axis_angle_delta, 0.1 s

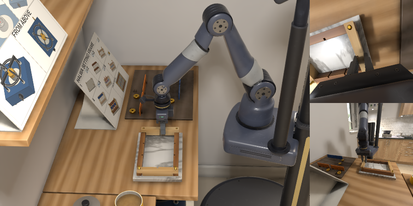R 414 192 907, -2 6 -100, 29 -96 -6, 19. Base. Camera -82 1519 2138, 29 -74 -61, -94 -34 -4

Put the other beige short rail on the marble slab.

position: 0.1 -0.2 -0.1; rotation: -0.69 -0.62 -0.36 0.3; gripper: 0.0
base: 0.0 0.0 0.0
